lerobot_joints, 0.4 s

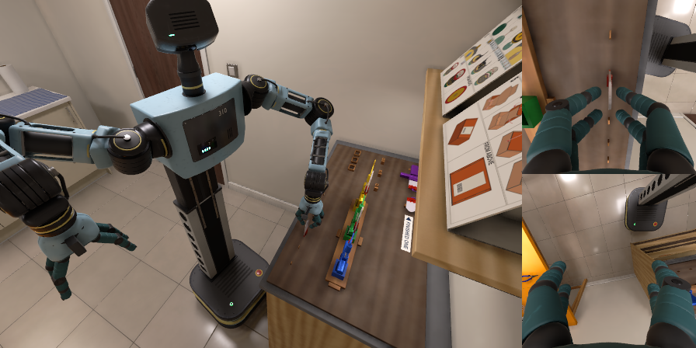R joints 64 135 -49 135 -62 92 98, 225 -431 1269, 0 0 -100, 0 100 0, 112, tips 19 -66 131, 19 66 131, -19 66 131, -19 -66 131. L joints 60 48 -94 107 62 -72 77, 393 177 938, 0 0 -100, -98 -22 0, 19, tips 19 17 131, 19 -18 131, -19 -17 131, -19 18 131. Torso joints 885. Base. Camera 661 -387 1725, -51 55 -66, 76 65 -3
{"right_j1.pos": 64.1, "right_j2.pos": 134.5, "right_j3.pos": -49.1, "right_j4.pos": 135.4, "right_j5.pos": -62.1, "right_j6.pos": 91.8, "right_j7.pos": 97.7, "right_grip.pos": 100, "right_thumb_x.pos": 18.6, "right_thumb_y.pos": -65.9, "right_thumb_z.pos": 131.1, "right_index_x.pos": 18.6, "right_index_y.pos": 65.7, "right_index_z.pos": 131.2, "right_middle_x.pos": -18.6, "right_middle_y.pos": 65.7, "right_middle_z.pos": 131.2, "right_ring_x.pos": -18.6, "right_ring_y.pos": -65.7, "right_ring_z.pos": 131.2, "left_j1.pos": 59.8, "left_j2.pos": 48.0, "left_j3.pos": -94.0, "left_j4.pos": 106.5, "left_j5.pos": 61.9, "left_j6.pos": -71.5, "left_j7.pos": 76.8, "left_grip.pos": 17, "left_thumb_x.pos": 18.5, "left_thumb_y.pos": 17.0, "left_thumb_z.pos": 131.0, "left_index_x.pos": 18.6, "left_index_y.pos": -18.0, "left_index_z.pos": 131.0, "left_middle_x.pos": -18.6, "left_middle_y.pos": -17.4, "left_middle_z.pos": 131.2, "left_ring_x.pos": -18.6, "left_ring_y.pos": 17.8, "left_ring_z.pos": 131.0, "t1.pos": 884.9, "forward.pos": 0.0, "left.pos": 0.0, "turn_left.pos": 0.0}

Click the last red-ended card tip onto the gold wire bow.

{"right_j1.pos": 64.2, "right_j2.pos": 134.6, "right_j3.pos": -49.1, "right_j4.pos": 135.4, "right_j5.pos": -62.1, "right_j6.pos": 91.8, "right_j7.pos": 97.7, "right_grip.pos": 100, "right_thumb_x.pos": 18.6, "right_thumb_y.pos": -65.8, "right_thumb_z.pos": 131.2, "right_index_x.pos": 18.6, "right_index_y.pos": 65.7, "right_index_z.pos": 131.2, "right_middle_x.pos": -18.6, "right_middle_y.pos": 65.7, "right_middle_z.pos": 131.2, "right_ring_x.pos": -18.6, "right_ring_y.pos": -65.7, "right_ring_z.pos": 131.2, "left_j1.pos": 58.0, "left_j2.pos": 47.3, "left_j3.pos": -94.6, "left_j4.pos": 104.6, "left_j5.pos": 60.2, "left_j6.pos": -69.1, "left_j7.pos": 76.5, "left_grip.pos": 4, "left_thumb_x.pos": 18.5, "left_thumb_y.pos": 9.7, "left_thumb_z.pos": 130.9, "left_index_x.pos": 18.6, "left_index_y.pos": -10.3, "left_index_z.pos": 131.0, "left_middle_x.pos": -18.6, "left_middle_y.pos": -9.6, "left_middle_z.pos": 131.2, "left_ring_x.pos": -18.6, "left_ring_y.pos": 10.1, "left_ring_z.pos": 131.0, "t1.pos": 884.9, "forward.pos": 0.1, "left.pos": 0.0, "turn_left.pos": 0.0}
